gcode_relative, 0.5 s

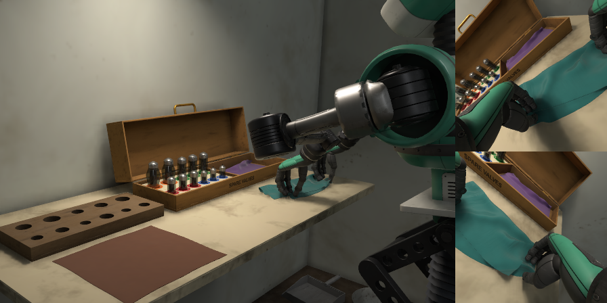R 500 -270 796, 2 1 -100, 99 11 2, 21, tips 11 20 125, 21 56 125, 4 56 125, -12 56 121, -28 58 110. L 481 -61 796, 3 0 -100, -100 -2 -3, 7, tips 13 -33 124, 21 -56 125, 4 -55 125, -13 -56 122, -27 -58 109. Base. Camera -275 1064 1209, 66 -72 -21, -73 -68 2

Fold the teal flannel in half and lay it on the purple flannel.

T1 G91 G1 X0.0 Y0.0 Z0.0 A0.0 B0.0 C0.0 S5.6
T2 G91 G1 X0.0 Y0.0 Z0.0 A0.0 B0.0 C0.0 S5.2
T2 M100 (thumb) -2.7 10.2 2.3
